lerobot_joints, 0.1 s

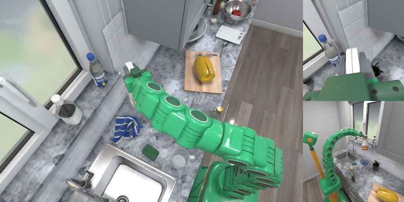R joints -8 2 -2 17 -51 20 60, 697 -90 589, 72 -60 -34, -64 -77 -1, 28. Camera 395 293 1169, 24 -43 -87, -89 -45 -2
{"j1.pos": -8.2, "j2.pos": 2.4, "j3.pos": -2.2, "j4.pos": 17.2, "j5.pos": -51.3, "j6.pos": 19.8, "j7.pos": 59.6, "grip.pos": 30}

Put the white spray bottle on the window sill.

{"j1.pos": -11.4, "j2.pos": 3.9, "j3.pos": 0.6, "j4.pos": 15.2, "j5.pos": -50.2, "j6.pos": 18.3, "j7.pos": 50.3, "grip.pos": 0}
